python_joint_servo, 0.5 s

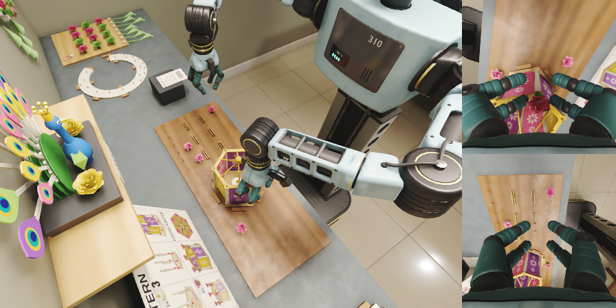R joints 106 70 -106 117 -86 87 46, 423 -287 210, 0 0 -100, -100 1 0, 25, tips 19 -20 131, 19 21 131, -19 21 131, -19 -21 131. L joints 89 26 -101 92 -94 84 87, 478 92 130, 1 11 -99, 94 34 5, 31, tips 19 24 110, 19 -24 110, -19 -23 109, -19 24 110. Torso joints 733. Base. Camera 709 322 789, -30 -47 -83, -85 53 0
right.servo_j([1.851, 1.218, -1.849, 2.035, -1.497, 1.511, 0.809])
right.gripper.move(0.025)
right.move_thumb(0.019, -0.020, 0.131)
right.move_index(0.019, 0.021, 0.131)
right.move_middle(-0.019, 0.021, 0.131)
right.move_ring(-0.019, -0.021, 0.131)
left.servo_j([1.557, 0.453, -1.768, 1.612, -1.647, 1.463, 1.518])
left.gripper.move(0.031)
left.move_thumb(0.019, 0.024, 0.110)
left.move_index(0.019, -0.024, 0.110)
left.move_middle(-0.019, -0.023, 0.109)
left.move_ring(-0.019, 0.024, 0.110)
torso.move(0.733)
base.move(0.000, 0.000, 0.000)

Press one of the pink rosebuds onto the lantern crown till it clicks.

right.move_middle(-0.019, 0.021, 0.132)
right.move_ring(-0.019, -0.022, 0.132)
left.servo_j([1.578, 0.457, -1.753, 1.621, -1.629, 1.487, 1.518])
left.gripper.move(0.035)
left.move_thumb(0.019, 0.026, 0.110)
left.move_index(0.019, -0.026, 0.110)
left.move_middle(-0.019, -0.031, 0.111)
left.move_ring(-0.019, 0.025, 0.110)
